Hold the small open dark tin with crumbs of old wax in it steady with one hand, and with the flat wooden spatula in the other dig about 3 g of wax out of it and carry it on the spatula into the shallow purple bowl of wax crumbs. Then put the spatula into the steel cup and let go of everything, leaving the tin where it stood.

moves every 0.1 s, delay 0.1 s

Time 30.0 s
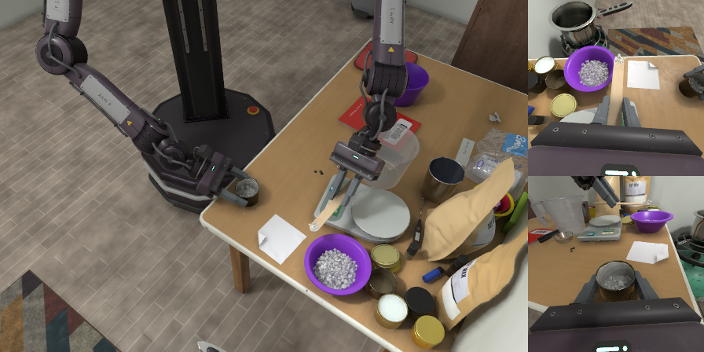C552 R490722411588537471469500405062e376654466 L543702389466577446422508562023e569609492

L519506481507488493500
L516506482509492489500
L509502486510498485500e477493465
L503498490509502482500e477489467
L500495494508505479500
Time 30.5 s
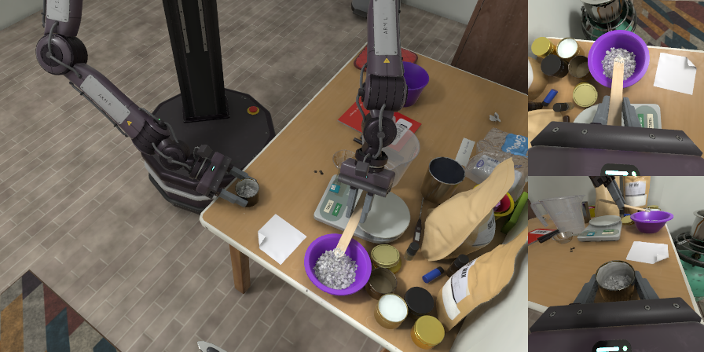C552 R490722411588537471469500405062e376654466 L552705380490589455416516551023e561608480

L498493496508507478500
L497492496508507478500
L497493496507506480500
L497494497505504485500
L498496498504503490500
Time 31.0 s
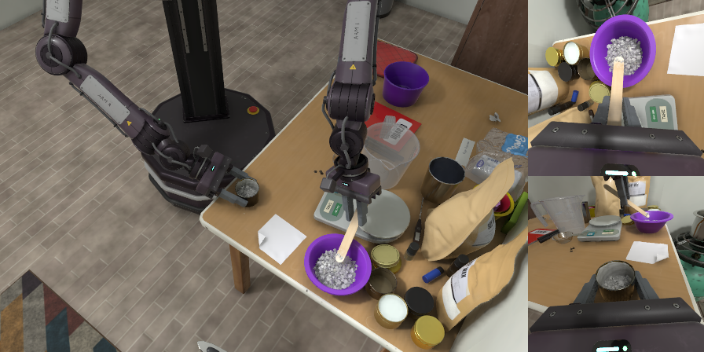C552 R490722411588537471469500405062e376654466 L551702377521592468433538564023e549603466

L499497500
hold
hold
hold
hold
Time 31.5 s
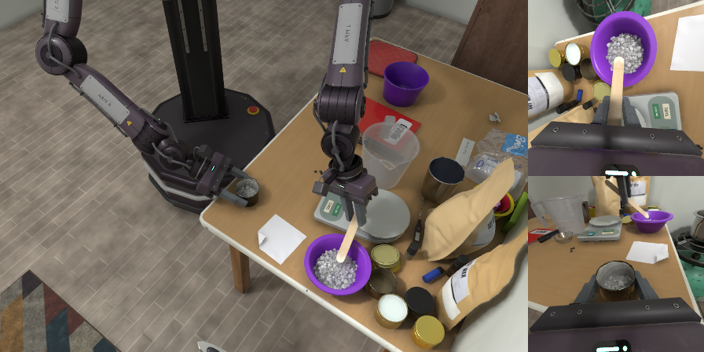C552 R490722411588537471469500405062e375654466 L551701376526592470437540566023e545603463

L496490502502498500500
L491481506504496500500
L481473513507493500500
L470470522511490500500
L459471532513487501500e479486487
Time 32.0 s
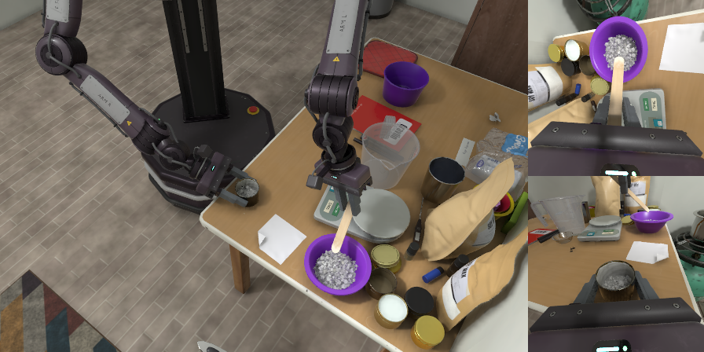C552 R490722411588537471469500405062e375654466 L545693380528594479431535564023e544599461

L451475539514486501500e474482485
L447478542515485501500e467478484
L446482543516484501500e460475484
L445489544517482501500e453478485
L444497544517480501500e446488486
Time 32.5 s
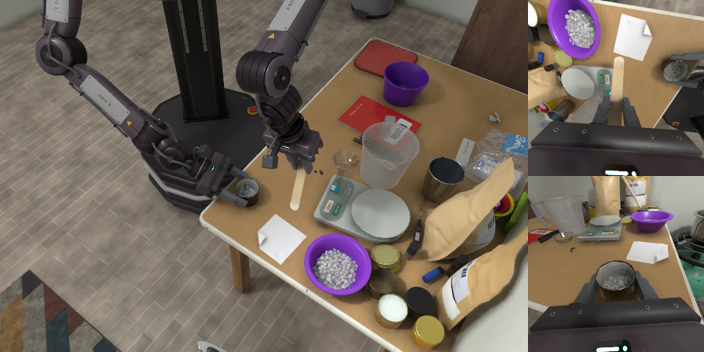C552 R490722411588537471469500405062e375654466 L517681401527595513415517549023e530588454

L446503541517480502500e449497490
L449507537516482502500e453507493
L459513529512485502500e463513496
L471518521508489501500e473516498
L485521513505494501500e480515499
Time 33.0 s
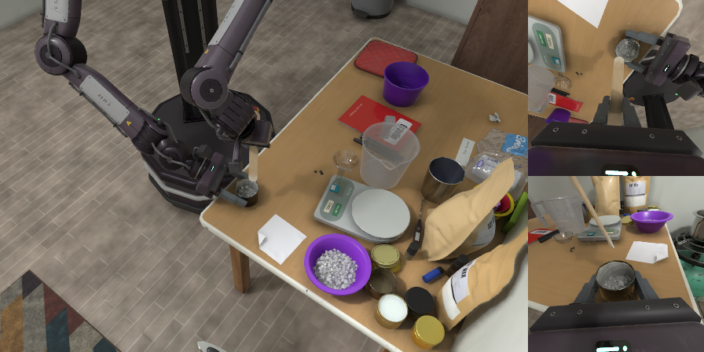C552 R490722410588537471469500405062e376654466 L491685420515588546403505522023e506586449

L494523507e487515499
L498523504e492516501
L500523502e492518500
L501520502
L501516502499500500500
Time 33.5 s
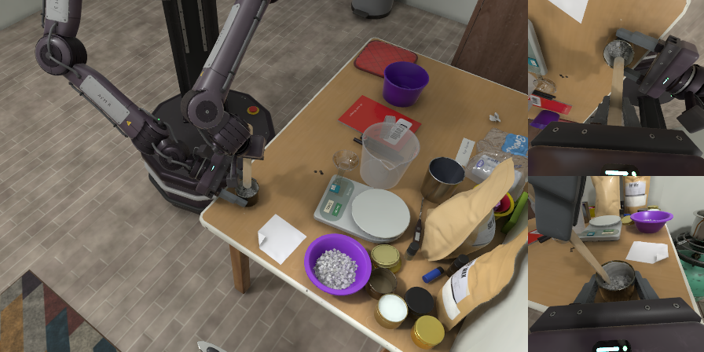C552 R490722411588537471469500405062e375654466 L488698422513586549402504519023e500594449

L501512500494500501500
L501511500488500501500
L502511502481500502500
L501512505476500503500e561494508
L501513505475500504500e557503512
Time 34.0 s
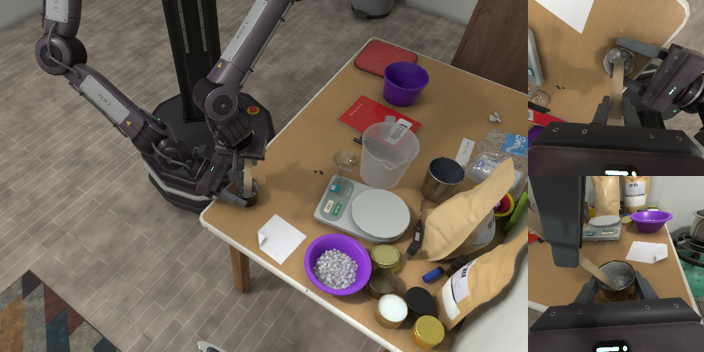C552 R490722410588537471469500405062e376654466 L489705423511595529402506518023e513594450

L500513507478500503500e542506513
L499510505482500502500e530508512
L499508501486500502500e522511510
L500505500491500502500e516510508
L501502501494501501500e510510506
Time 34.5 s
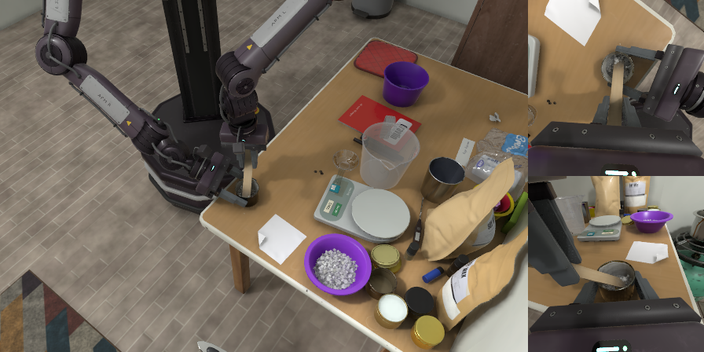C552 R490722411588537471469500405062e376654466 L488711425506600495401507515023e535597456

L501501503492501500500e513511508
L501501505489500501500
L500501507486500502500
L500502508484500502500e518509513
L500503507483500502500e519515516
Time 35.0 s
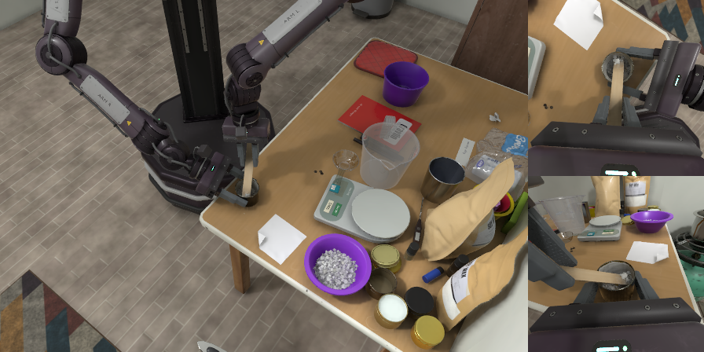C552 R490722411588537471469500405062e376654466 L489712427504597475401508514023e544601462

L501504506483500502500e517514516
L501504505483500502500e516513516
L500504505483500502500e515513516
L500500506485500502500e513509514
L501496507488500501500e508504509
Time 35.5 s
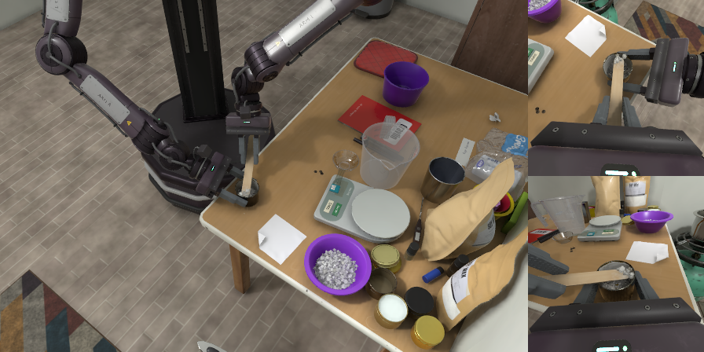C552 R490722411588537471469500405062e376654466 L489714430501584446401509511023e553608470

L501494506493500501500e505501506
L500493505e505499505
L500495503499500500500e503501504
hold
hold
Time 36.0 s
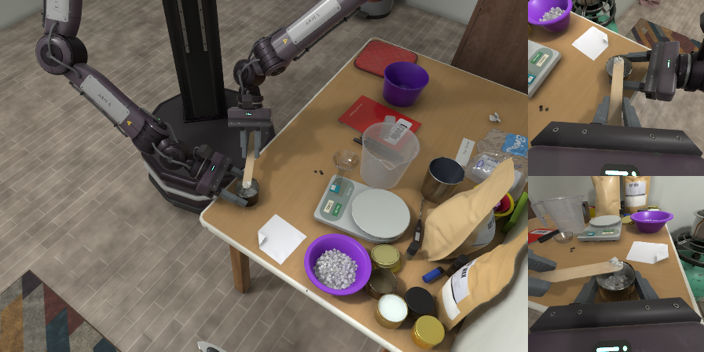C552 R490722411588537471469500405062e376654466 L490712433501579438401509510023e557609474

L499499500
hold
hold
L501496499
L503492498e507500508
